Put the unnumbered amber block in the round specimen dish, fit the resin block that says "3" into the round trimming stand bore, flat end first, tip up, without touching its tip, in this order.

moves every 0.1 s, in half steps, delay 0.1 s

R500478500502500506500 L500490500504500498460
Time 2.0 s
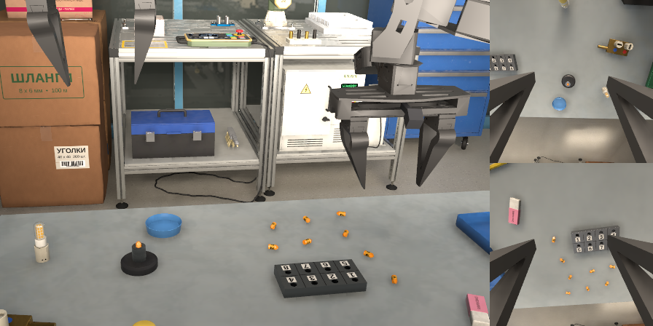C523 R543567395502600499401502488066 L462538388499600498401499489066

R510476502 L498502504502500500460
R524474505 L497520514502500500460
R552470510 L495550532502502502466
R583462515504500508500 L492582552502502504500
R607466520 L491606566
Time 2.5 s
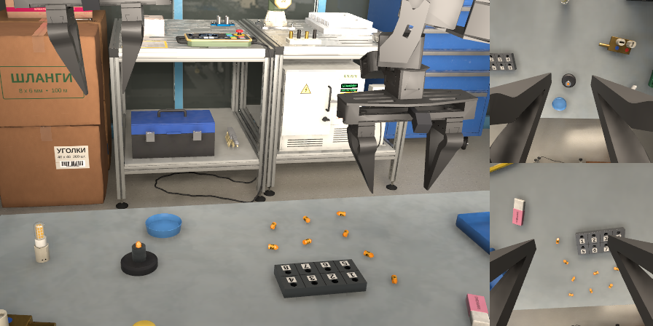C523 R547568395503600499401503487066 L462542391499600499401499490032

R621472521 L489618575504500504500
R625480521 L489624579
R625482521 L489626581506500504500
R609482518 L489628585
R583482513 L490626589506502504500
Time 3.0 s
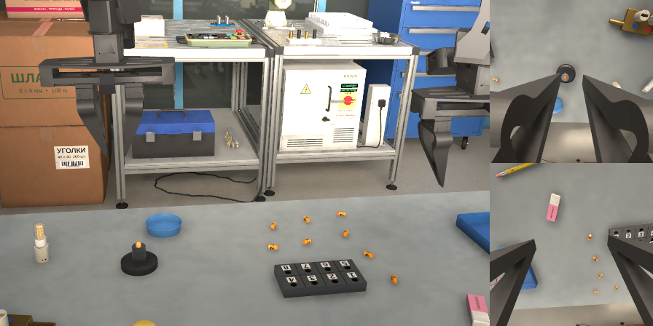C523 R570567398502600499401502487066 L461566405496600500401496490020

R554484508504500504500 L492620590506502502500
L496612590508502502500
L503602574
L508590548
L513570525504500500500
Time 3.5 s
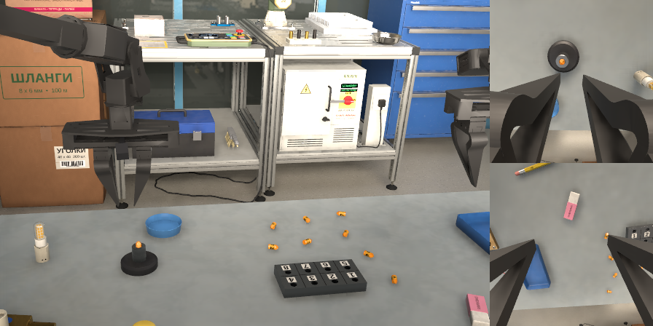C523 R578567399502600500401502488066 L460591421494600502401494491020

L512554508
L514536497
L514522495502502500500
L512510498
hold
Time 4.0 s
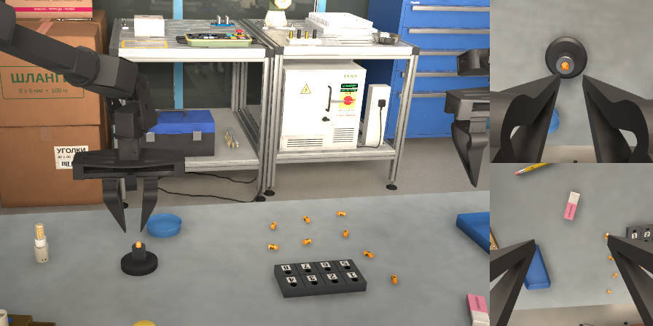C523 R578567399502600500401502488066 L462601422494600503401494491020

L504498502
hold
hold
hold
L508504500
L512514500
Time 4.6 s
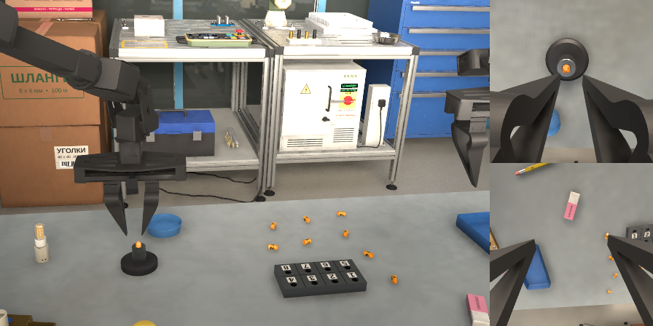C523 R578567399502600500401502488066 L462602422494600503401494491020

L516520497
L516518497504502498500
L512512498
hold
hold
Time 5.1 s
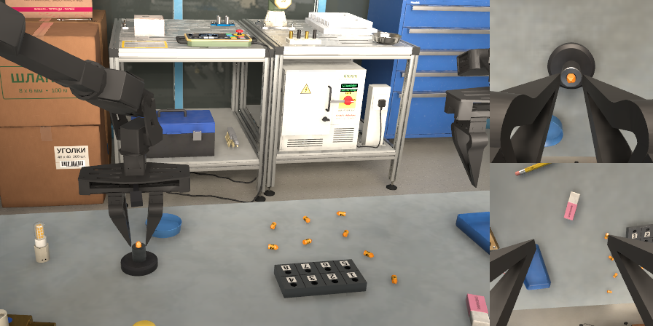C523 R578567399502600500401502488066 L464606421494600503401494492020

hold
hold
L506494502502500500487
hold
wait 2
L506492502502500498497
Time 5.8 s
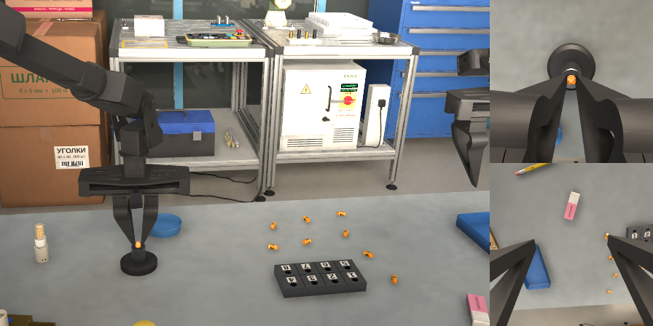C523 R578567399502600500401502488066 L464607421494600504401494492007

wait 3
L504480510504500498500
L505470516508500496500
L503464518
L503458518
L503450522
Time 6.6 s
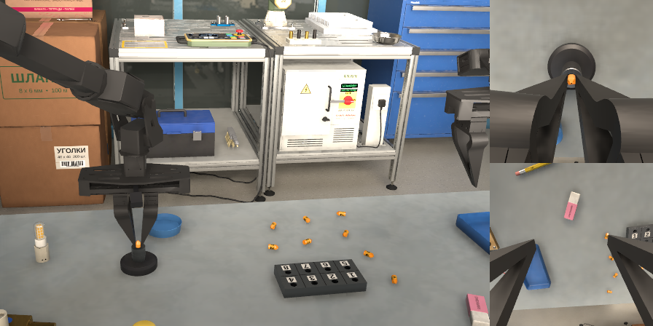C523 R579567399502600500401502488066 L464606421494600503401494492006

L505446530
L510452552508500498500
L515466575506498498500
L518482599504498500500
L517492615
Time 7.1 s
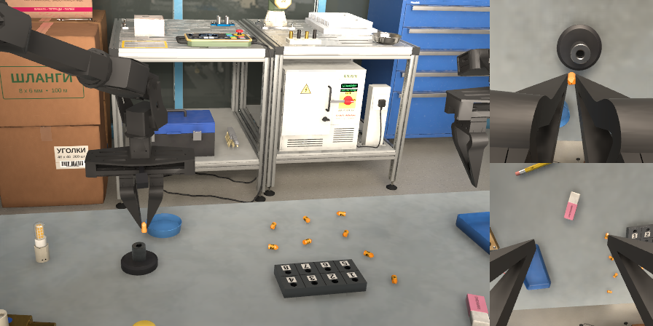C523 R579567399502600500401502488066 L466602428494600504401494492006

L517494615504498500500
L514500604
L511508578
L508516554506500498500
L501518530504500498500
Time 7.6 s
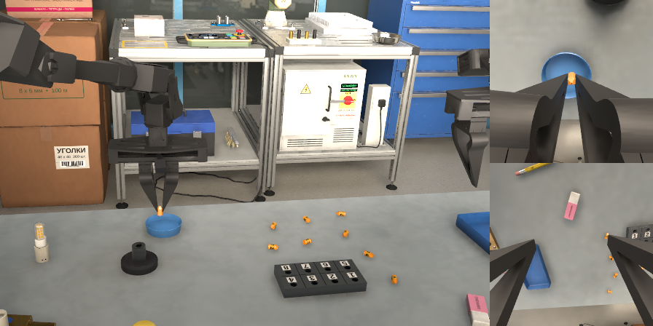C523 R579567399502600500401502488066 L469605446493600503401494491006

L497516516
L494504510502500500500
L496496508
hold
hold
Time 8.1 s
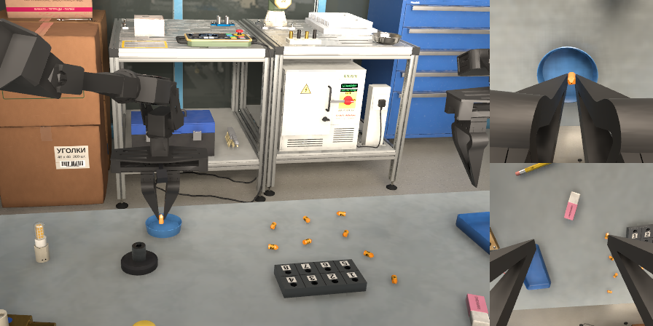C523 R579567399502600500401502488066 L469610447493600503401493491006

L498492508
L498498508
L498502508
L498502506
L498500506
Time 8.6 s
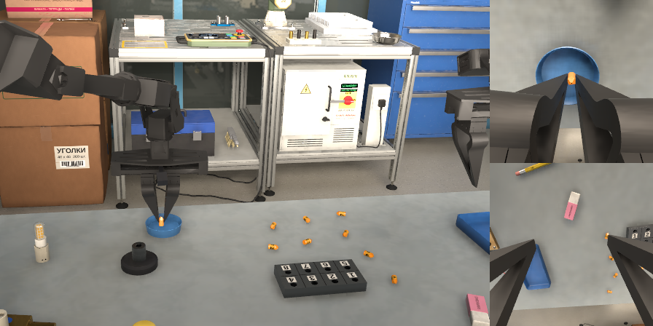C523 R579567399502600500401502488066 L469611447493600503401493491006

L498494506504500498513
hold
hold
hold
hold
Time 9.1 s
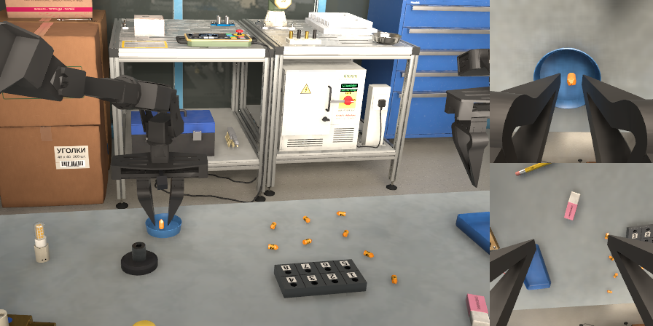C523 R579567399502600500401502488066 L469612447493600503401493491019

L498486506
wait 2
L506468510506498498500
L513450513510498496500
L515436515512498496500
L515422517
L517402515514500495500
L523390513516502495500
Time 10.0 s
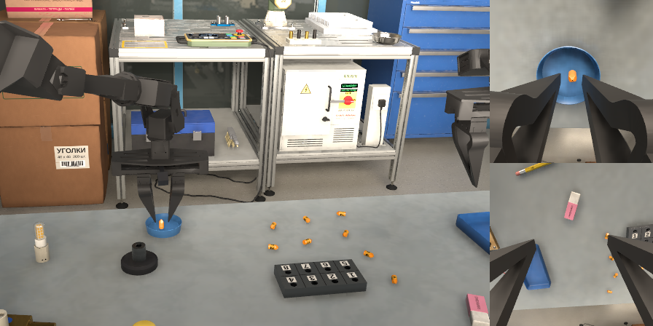C523 R579567399502600500401502488066 L469610448493600503401493490019

L548398506520508493500
L578418501526514493500
L616440495532522493500
L642458492538526492500
L654472492540530490500
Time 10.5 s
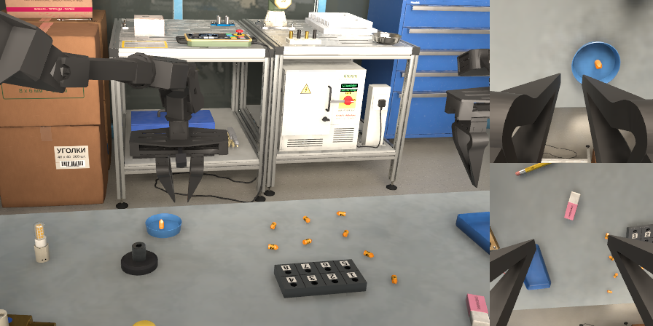C523 R579567399502600500401502488066 L480601447495599513400496496019

L658476498542530490500
L654474502542530490500
L652476502542528490500
L656478502542528488500
L662474499542528488500
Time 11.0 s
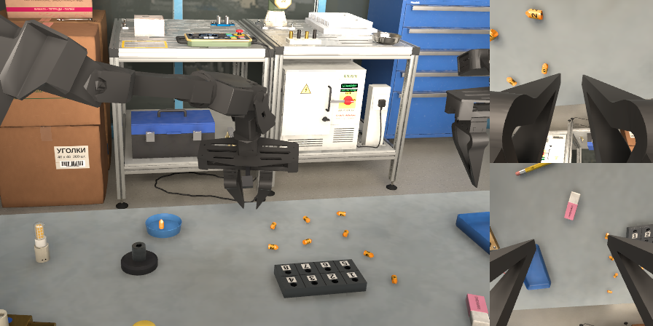C523 R579567399502600500401502488066 L509601446504593537401498515019

L664470499542530488500
L664470497542530488500
L658470498542528488500
L644472500538526488500
L614480501532520491500
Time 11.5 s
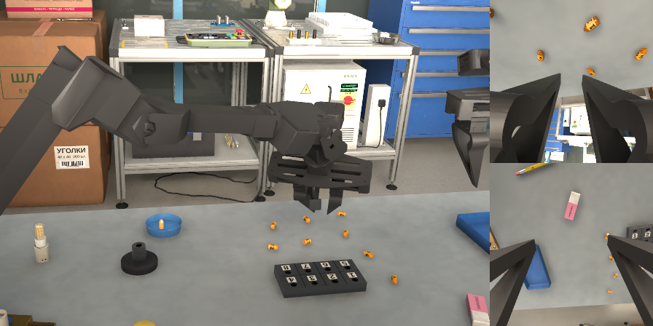C523 R579567399502600500401502488066 L539601444518581556406498534019

L578490505524514493500
L534506511
L501518516508502498500
L489514516
L485512515
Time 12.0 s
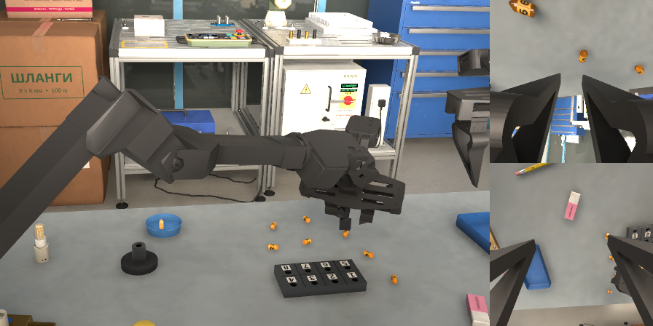C523 R579567399502600500401502488066 L550606444524574562409495541019

hold
hold
hold
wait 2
L502492510504504498500
L502500512504506498500
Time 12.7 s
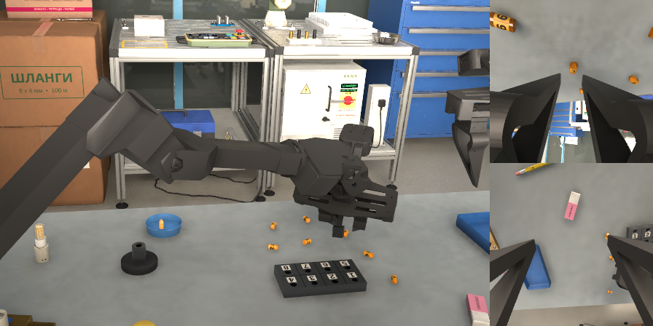C523 R579567399502600500401502488066 L548609445523575562409495541019

L500506512504508500500
L499506514
L498498512504502498500
hold
hold
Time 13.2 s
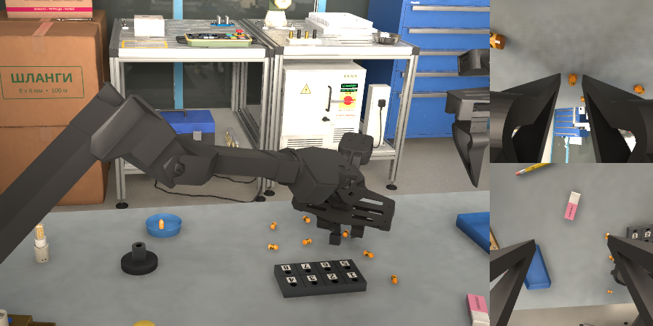C523 R579567399502600500401502488066 L549613445525574562410494544019

hold
hold
L498484508504500498488
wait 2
L494484510502498498500
L494484510502498498497
